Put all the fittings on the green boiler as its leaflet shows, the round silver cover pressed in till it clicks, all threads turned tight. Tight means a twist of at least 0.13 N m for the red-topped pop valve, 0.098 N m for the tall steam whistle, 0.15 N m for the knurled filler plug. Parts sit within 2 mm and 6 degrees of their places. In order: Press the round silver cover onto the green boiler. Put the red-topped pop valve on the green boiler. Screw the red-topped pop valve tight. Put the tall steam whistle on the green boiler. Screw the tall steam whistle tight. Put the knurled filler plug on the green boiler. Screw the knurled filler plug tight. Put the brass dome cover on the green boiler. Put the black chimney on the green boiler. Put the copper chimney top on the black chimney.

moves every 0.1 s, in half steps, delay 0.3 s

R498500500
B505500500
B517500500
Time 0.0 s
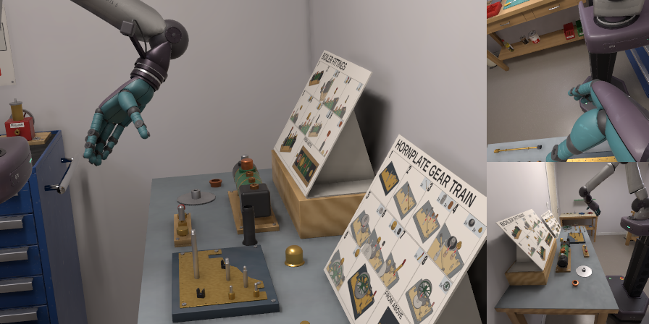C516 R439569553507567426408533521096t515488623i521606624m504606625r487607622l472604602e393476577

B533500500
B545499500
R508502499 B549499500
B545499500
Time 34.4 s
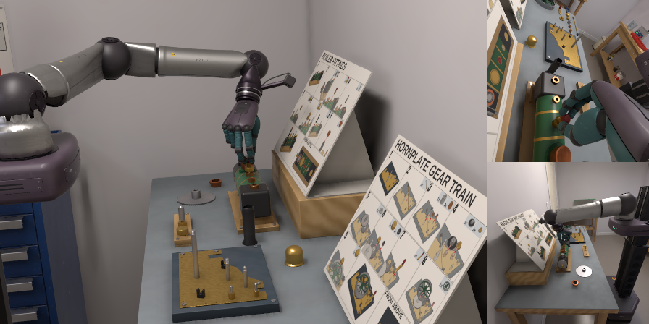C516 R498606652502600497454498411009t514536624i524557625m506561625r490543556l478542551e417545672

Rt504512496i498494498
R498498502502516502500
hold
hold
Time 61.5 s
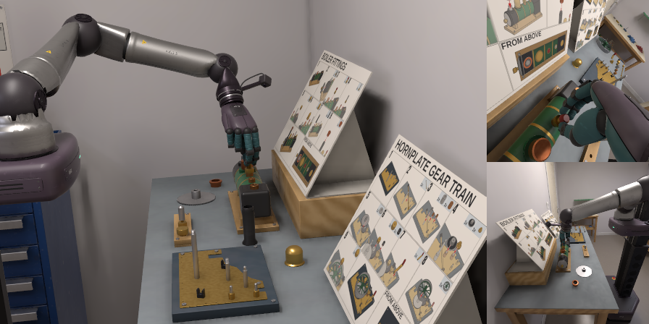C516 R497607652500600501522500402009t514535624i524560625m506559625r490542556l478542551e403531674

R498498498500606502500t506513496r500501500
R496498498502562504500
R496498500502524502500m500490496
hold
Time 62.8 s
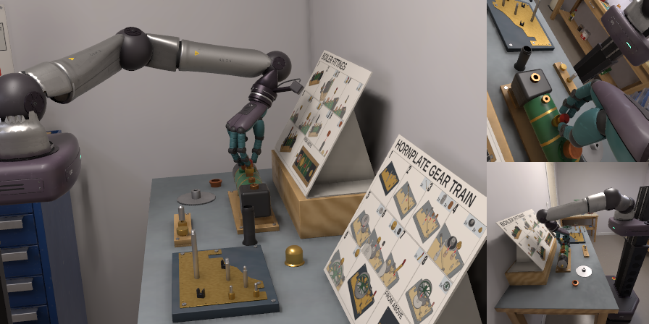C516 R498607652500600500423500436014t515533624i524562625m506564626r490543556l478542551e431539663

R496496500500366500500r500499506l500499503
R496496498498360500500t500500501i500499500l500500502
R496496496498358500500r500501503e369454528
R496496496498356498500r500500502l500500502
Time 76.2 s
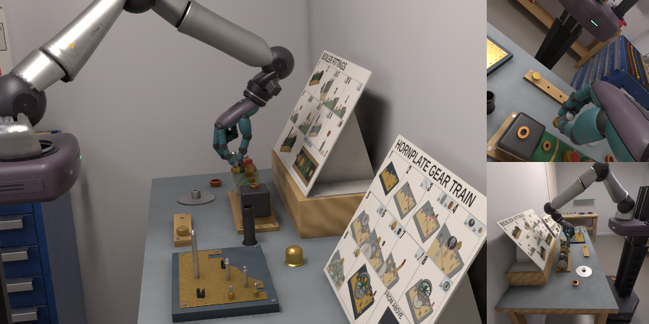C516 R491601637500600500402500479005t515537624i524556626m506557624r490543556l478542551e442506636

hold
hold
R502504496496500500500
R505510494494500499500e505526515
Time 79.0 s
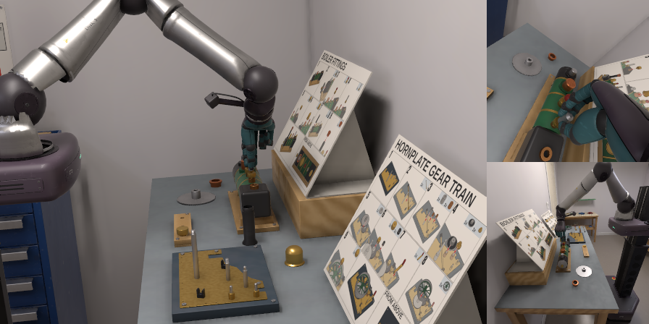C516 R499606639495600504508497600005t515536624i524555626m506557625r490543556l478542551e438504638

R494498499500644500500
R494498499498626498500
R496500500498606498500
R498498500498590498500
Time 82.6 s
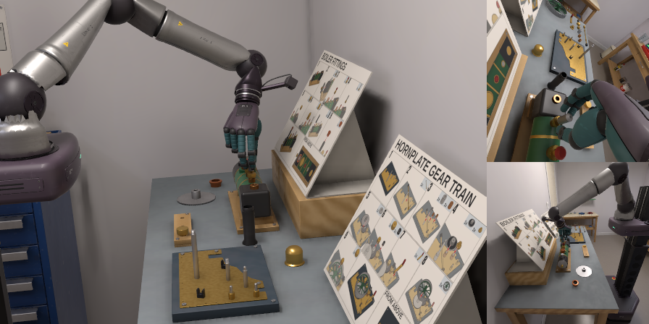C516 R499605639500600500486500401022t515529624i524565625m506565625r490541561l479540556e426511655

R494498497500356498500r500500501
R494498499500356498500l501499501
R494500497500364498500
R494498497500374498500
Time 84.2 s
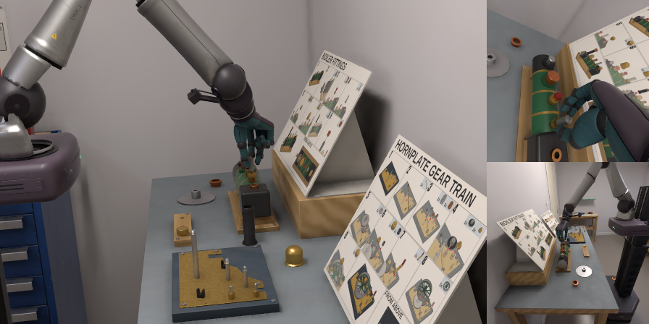C516 R499605639501600500533500594021t516529624i523565625m506565625r490540566l479539559e434485611

R500498496500354502500
R500498496500356502500e548582549
R502500498498356502500e529582579
R500500500498356502500e503578611
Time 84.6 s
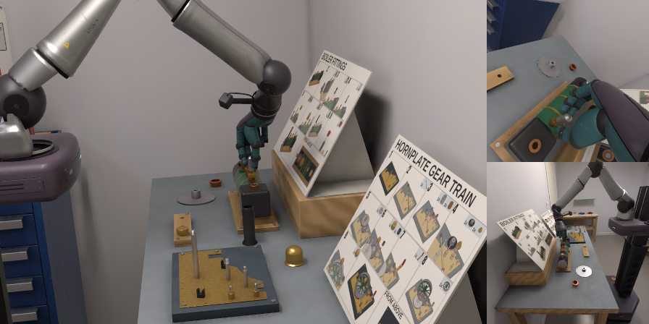C516 R499605639501600500450500587021t516529624i523565625m506565625r490540566l479539559e446496612

R498500502498354502500e475576638
R498502504498356502500t499501500i500499500m500499500e447572650
R498500504498382502500t499505500i500495500m500495500e442558627
R498498502498424500500
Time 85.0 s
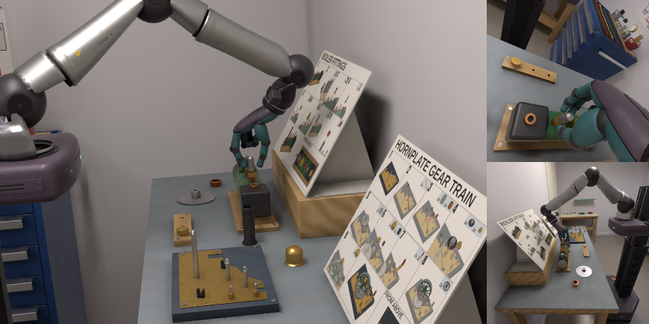C516 R499605639501600501402501519021t516529624i523565625m506565625r490540566l479539559e452509623

Rt500505500i500495500m500495500e478520540
R498498496500488500500t500504500i500495500m500495500
Rt500504500i500494500m500495500
Rt500504500i500494500m500500499
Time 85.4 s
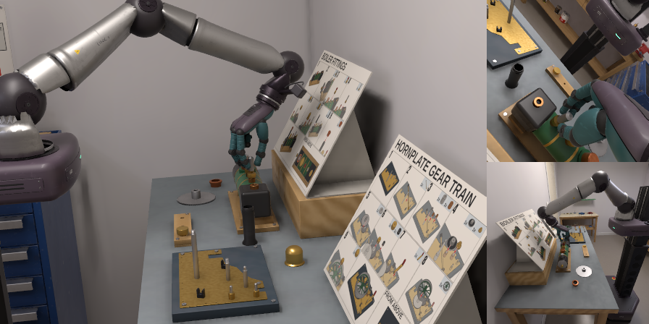C516 R499606639500600500410500457013t515533624i524561626m506561625r490540566l479539559e444518644

Rt500503499i500498499m500498499
Rt501508497i499497498m500495498r500500498l500500498
Ri499496498r500500497
Rt501508498i499494498m500494498r500500497l501500497e507492487
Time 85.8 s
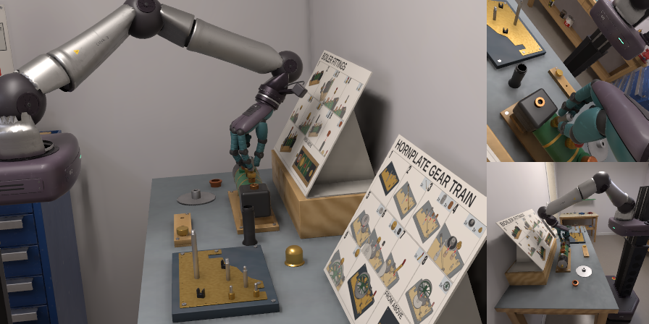C516 R499605639500600500411500454007t515536625i524557627m506559625r490540566l479539559e442519646

Rr500500497e512486479
R498498498500514500500t500508498r500500497l501501498
R498500496500558500500t500510497i498494498m499494497r500500497l500500498
R498500496500604500500r500500497l500500498
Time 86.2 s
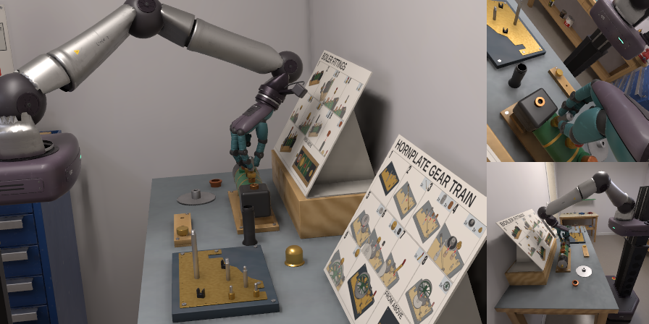C516 R499606639500600500411500454006t516537624i525557626m507558626r490540563l479539557e443519646

R499498494500634500500t501509497l500500498
R498498496500642500500t502508497i498495498m500495498r500501497l500501498e522466442
R498498496500644500500t502509497l500501498
R496498496502646500500t502510497i498494498m500494498
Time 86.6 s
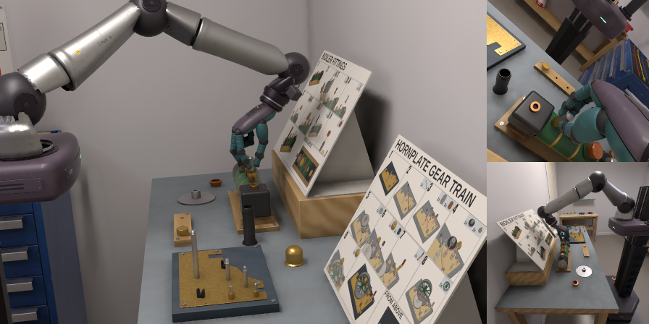C516 R499606639500600500400500491005t514537624i524556625m506558625r490540559l479539554e446518641

R496498496502646498500t502509497i499494498m500495498r499501499l500501499
R496498498502646498500t502508497
R496498498500646500500t502510497r500502499l500501499
R496498498500646500500t502511497i498494498m500494498
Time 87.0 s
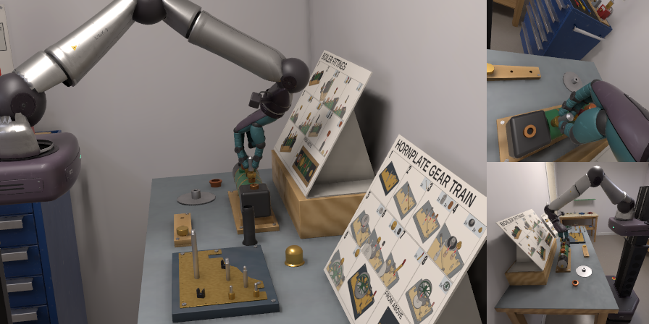C516 R499606639500600500428500570005t515537624i524557626m506558625r490541557l479541552e448510632

R496498498500646500500t502512496
R496498498500644498500
R496498498500644498500t502513496
R496498500500644498500
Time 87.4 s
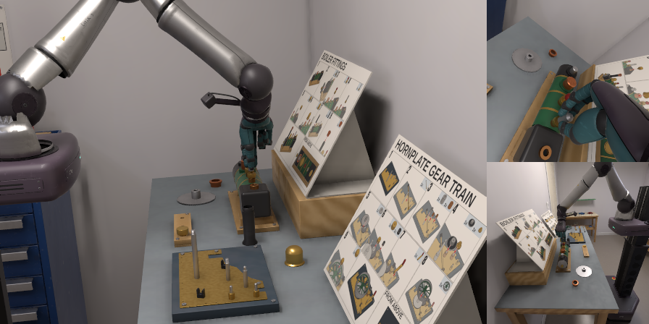C516 R499606639499600500508500600005t515536624i524556625m506557625r490543556l478542551e439498631

R496498500498642500500e412472536
R496500500498634500500
R498500500498612498500
R498498500498590498500
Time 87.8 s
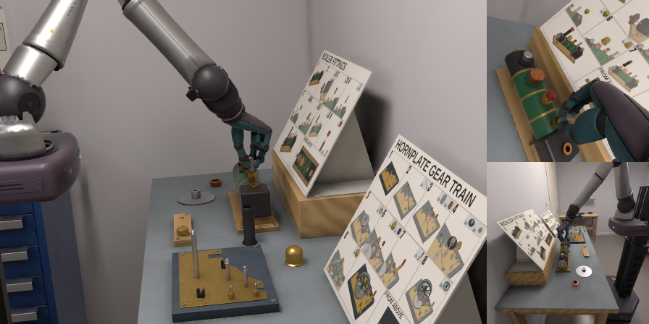C516 R498606639500600501581500558005t515536624i524556625m506557625r490543556l478542551e424489634

R500498500500574498500e525480444
R500496500500570500500
R500498500498588500500
R500498500498612500500
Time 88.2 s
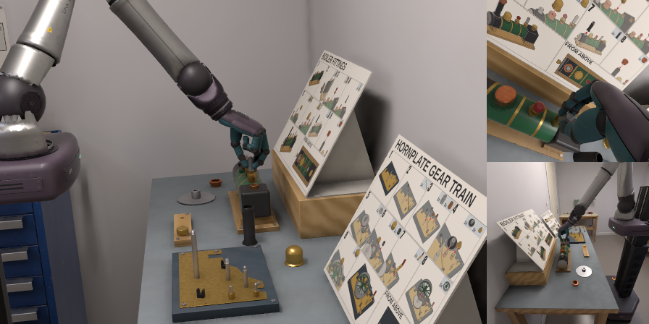C516 R498606639500600500600500495005t515537624i524556626m506558626r490543556l478542551e417484633

R500498500500632500500
R500498500500642502500
R500498500500644502500
R502498500500644502500
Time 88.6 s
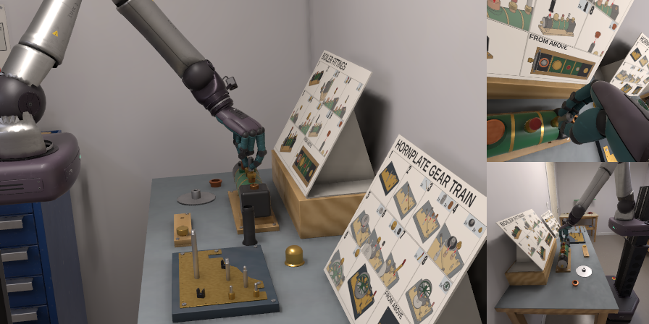C516 R498606639501600500582499442005t515537624i524556626m506557626r490543556l478542551e421485631

R502498498500644502500e576582521
R502500498500646500500
R502500498500646500500
R502498498500642500500
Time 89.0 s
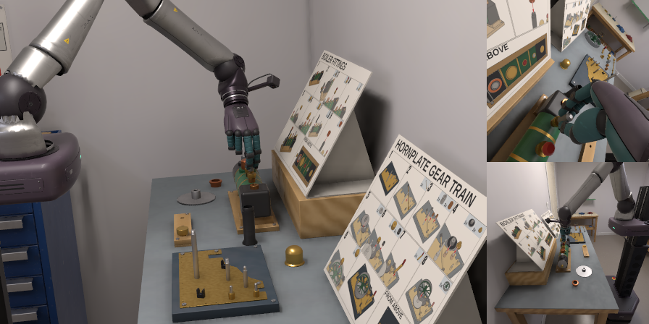C516 R499606639500600500509500400005t515537624i524556626m506557626r490543556l478542551e429496639

R502498496502622502500
R500498496502594502500
R500500496502574500500e527526487
R498500496500564500500e503536526
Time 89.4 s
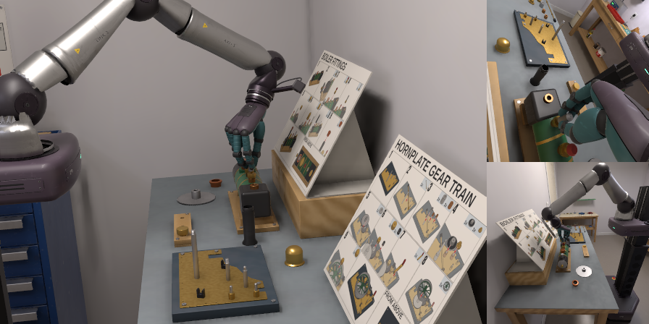C516 R499606639501600499430500429005t515537624i524556626m506557626r490543556l478542551e442509638

R498500496500556500500e486550557
R500498498500538500500e485546553
hold
hold
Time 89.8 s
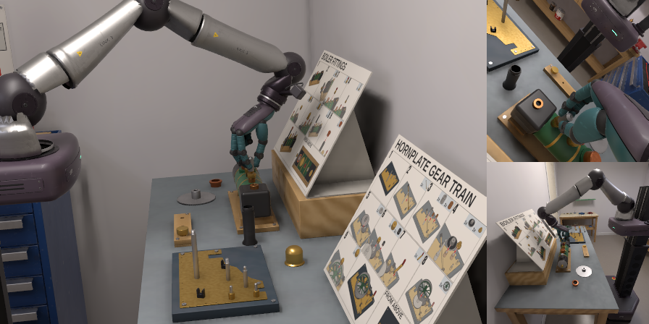C516 R499606639499600500405499468005t514537624i524556626m506557626r490543556l478542551e448514636

hold
hold
Rt502508497i499495498m500495497
R498498498500494498500t501502499i500498499m500499499
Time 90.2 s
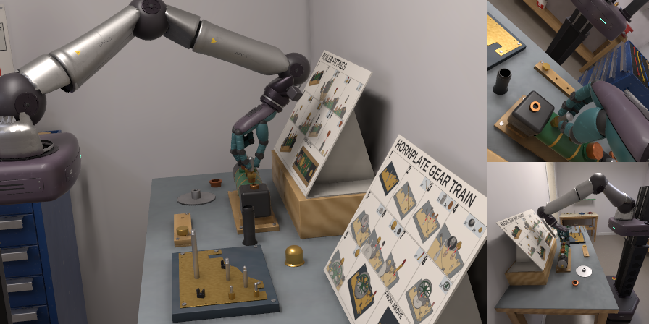C516 R499606639499600500402499480005t515537624i524556626m506557626r490543556l478542551e446520643

R498496500500454498500t500498500i500501500m500501500e480502524
R496494500500406498500t500496500i500503500m500503500
R496494500500372500500t500495500i500506500m500505500
R496496500500360500500t500494500i500508499m500507499r500498503l500499501
R496496500498356500500i499506500m500505500r500498506l501498505
R496496500498354500500i499502500m500502500r500498505l500498504
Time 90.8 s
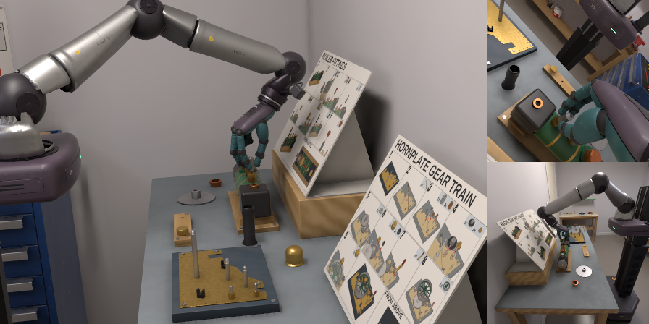C516 R499606639500600500409500458009t515535624i525559626m506560626r490543556l478542551e442519646

R494496497498354500500l501498504
R494498497498356500500m500499500r500500502l500499504
R494498495498356500500r500500502
R494498497498356498500r500500502l500501503
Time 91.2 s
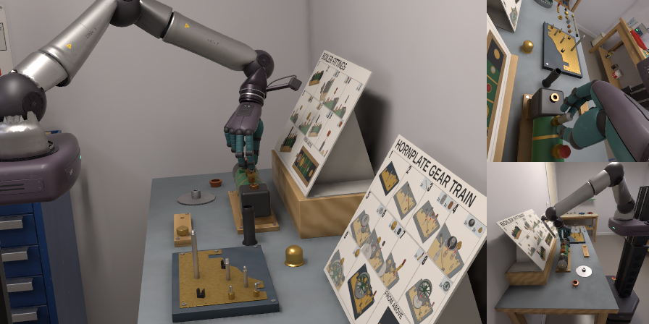C516 R499606640500600501471501404021t515529624i524566625m506566625r490540561l478540555e428511654

R494498495500356498500r500500502l501500502
R494498497500356498500r500500502
R494500495500362500500
R494500495500368500500
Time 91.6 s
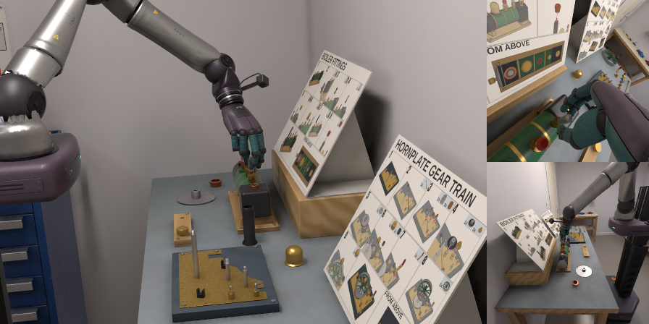C516 R499605639499600500554500416021t515529624i524565625m506565625r490540563l478539559e414498651

R494498495502380498500
R496496496504394498500e569462368
R496494496504404498500
R496496498502408500500e566488376
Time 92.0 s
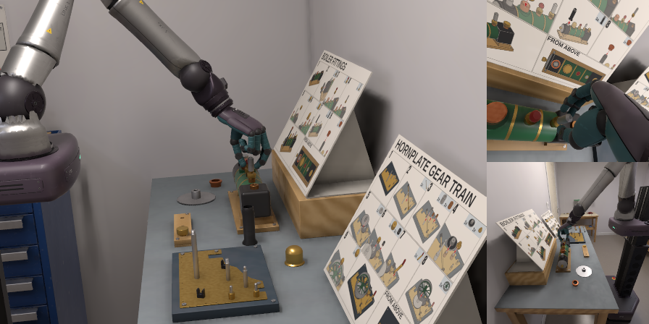C516 R498606639499600499599501483021t515529624i524565625m506565625r490540565l479539560e414486638

R498496498502412500500e552500417
R498498496502414500500
R498500496502410502500
R498500496502394502500
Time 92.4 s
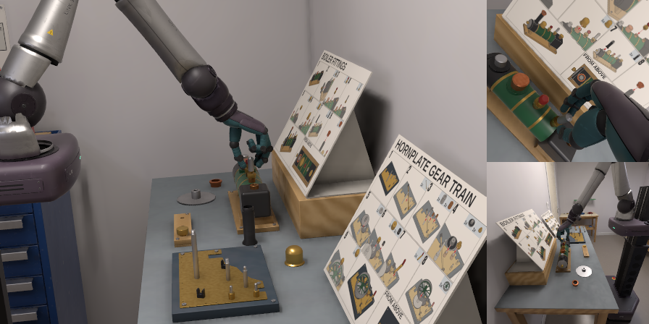C516 R498606639500600499591500542021t515529624i524565625m506565625r490540565l479539560e425481616

R499500494500376502500
R499500492500364502500
R499500492500358502500
R501500494500356502500
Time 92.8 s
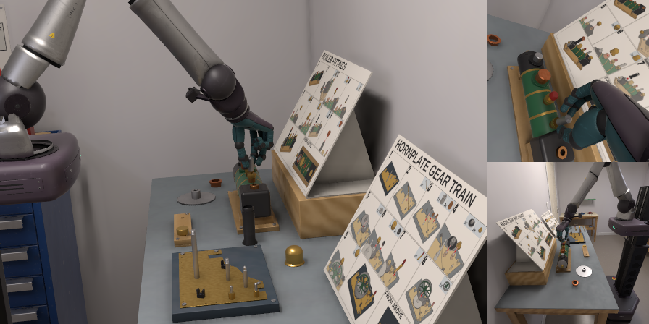C516 R499605639501600500555500584021t515529624i524565625m506565625r490540565l479539560e433484610

R500500496500356502500
R500500496500358502500
R500500498500358502500e540582562
R500498498500356502500e519580594
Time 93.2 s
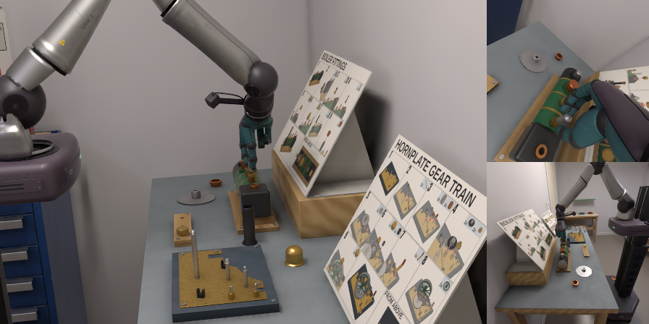C516 R499605639501600500475501597021t515529624i524565625m506565625r490540565l479539560e444494610

R500500502500356502500e495576618
R498500504498356502500e471572638
R498502504498366502500t500504500i500495500m500495500e451564638
R496500504498404502500e452546604
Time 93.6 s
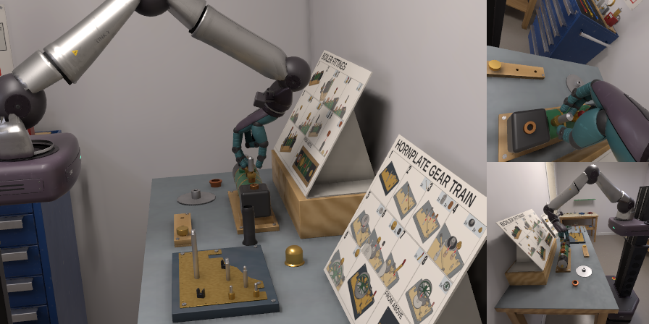C516 R499606638501600500411501545021t515529624i524565625m506565625r490540565l479539560e452507619

R498498502500446500500t500504500i500495500m500495500
R498498498500478500500t500504500i500495500m500495500
Ri500495500m500495500
Rt500504500i500500499m500500499
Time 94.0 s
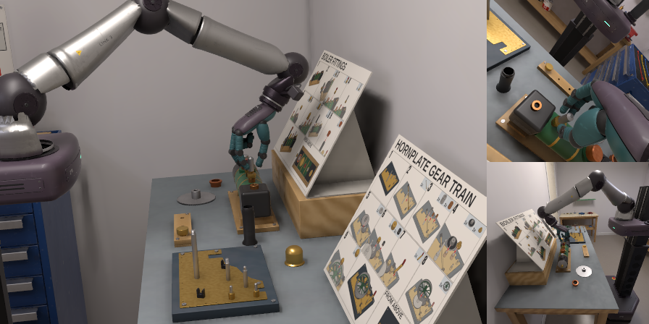C516 R499606639500600500405500469014t515532624i524561625m506561625r490540565l479539560e446517641

Rt500501500i500499499m500498499
Rt500504499i499496499m500496498l500500499
R498500498500512500500t501508497i499493498m500493497r500501498l500500498
R498500498500554500500t501511496i498492498m500492497r500500497l501500497
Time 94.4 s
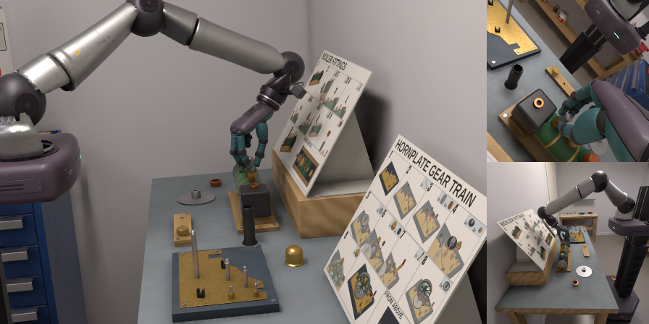C516 R499606639500600500408500460008t515535624i524558626m506558626r490540565l479539560e444518643

R500500496500598500500t501508497i499494498m499493497
R499498494500630500500t501506498i499495499m499495498r499500497l501500497
R499498494502640498500t502507498m499494498r499500497
R498498496502644498500t502509497i498495498l500500497
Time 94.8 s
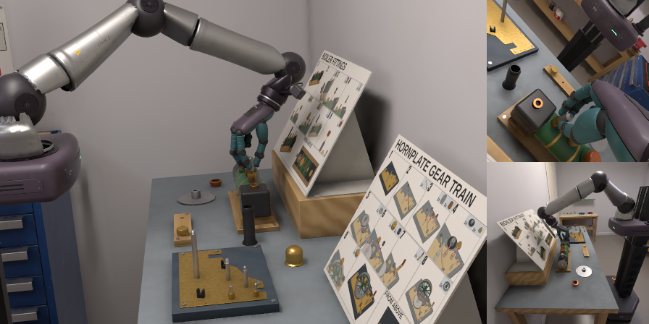C516 R499606639500600500405500469006t515536624i524557625m507557625r491541564l479539558e445518642

R498498496502646500500t503510497i498494498m500493498r500501497
R498498496502646500500m500494497l500500498
R496498496500646500500r500501497l500501498
R496498498500644498500r500501498
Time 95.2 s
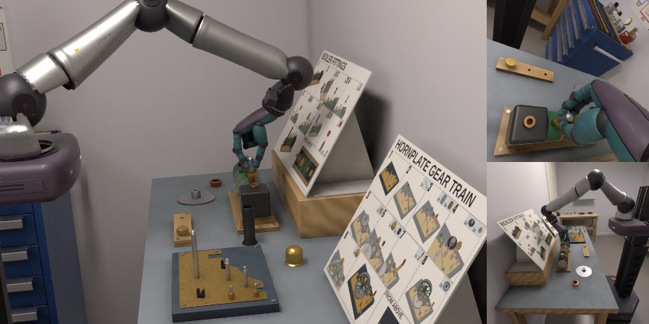C516 R499606639500600500411500546005t514536624i524556625m506557625r490540560l479539555e448514635

R496498498500644498500
R496498498500644498500e420440520
R496498498500644500500r500501499l500501499
R496498498500644500500
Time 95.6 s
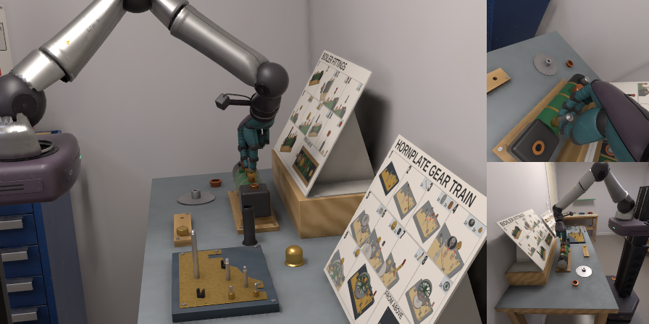C516 R499606639500600500478500598005t515536624i524557626m506556625r490541557l479540552e441503633

R496498498500640498500
R494498497498626498500m500496499r499501499l500501499e414476536
R494498497498612498500
R494502497498598500500
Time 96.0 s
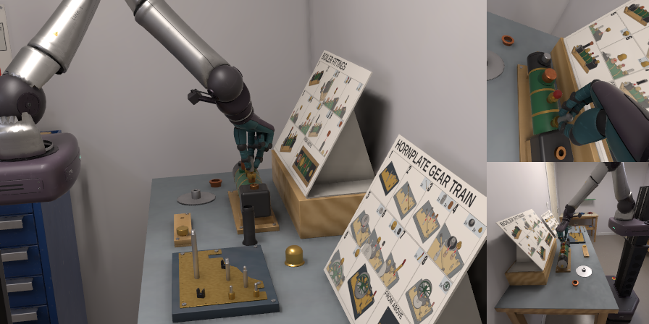C516 R499606639499600500560500580005t515536624i524556625m506556625r490542556l478541551e427493637

R498500500500578498500e508462440
R500498500498558498500t502509497m500494497
R500496500498546498500e540472419
R498498500498544500500
